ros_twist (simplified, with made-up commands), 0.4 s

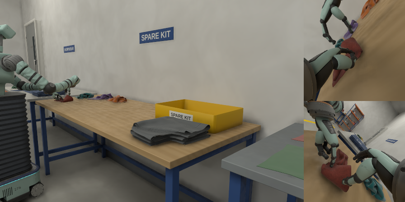R 530 -161 83, 5 32 -94, 14 93 33, 64, tips 13 1 105, 18 78 105, 3 78 105. L 441 -118 11, 19 -3 -98, -97 16 -19, 0, tips 28 -65 79, 24 -92 102, 5 -33 53. Base. Camera -671 -2087 349, 79 59 -16, 60 -80 0

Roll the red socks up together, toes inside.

right_twist: {linear: {x: -0.013, y: -0.007, z: -0.037}, angular: {x: 0.38, y: -0.04, z: 0.13}}
right_gripper: {position: 0.065}
right_thumb: {thumb_x: 0.000, thumb_y: 0.000, thumb_z: 0.000}
right_index: {index_x: 0.000, index_y: 0.000, index_z: 0.000}
right_middle: {middle_x: 0.000, middle_y: 0.000, middle_z: 0.000}
left_twist: {linear: {x: 0.000, y: 0.000, z: 0.000}, angular: {x: 0.00, y: 0.00, z: 0.00}}
left_gripper: {position: 0.000}
left_thumb: {thumb_x: 0.000, thumb_y: 0.000, thumb_z: 0.000}
left_index: {index_x: 0.000, index_y: 0.000, index_z: 0.000}
left_middle: {middle_x: 0.000, middle_y: 0.000, middle_z: 0.000}
cmd_vel: {linear: {x: 0.000, y: 0.000}, angular: {z: 0.000}}
